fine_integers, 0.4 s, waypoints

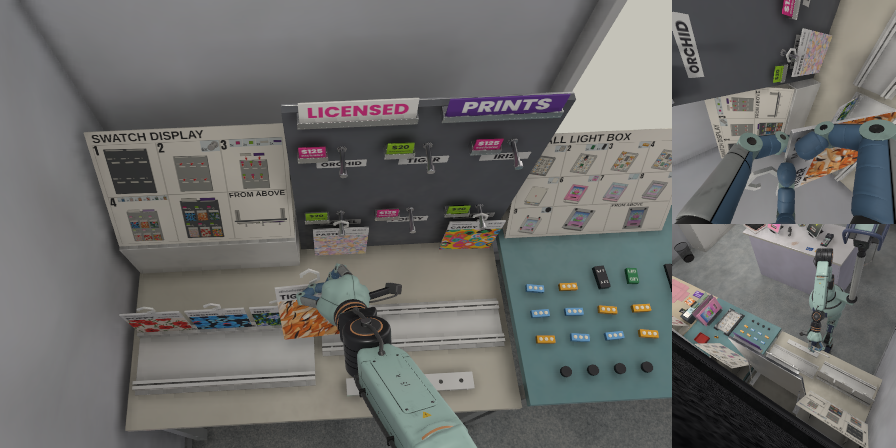R 565 190 404, 71 19 -68, -70 33 -63, 21, tips 0 15 131, 17 11 108, -16 12 107. Base. Camera 207 200 1425, 41 -2 -91, -5 -100 0
56473,19007,40439,-14366,18632,-3890,2109,0,1501,13061,1687,1131,10820,-1621,1225,10745,0,0,0

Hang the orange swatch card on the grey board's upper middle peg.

61473,5269,44298,-13176,17706,-4491,2674,0,2635,11675,1675,969,10921,-1613,1003,10834,-5,1,1
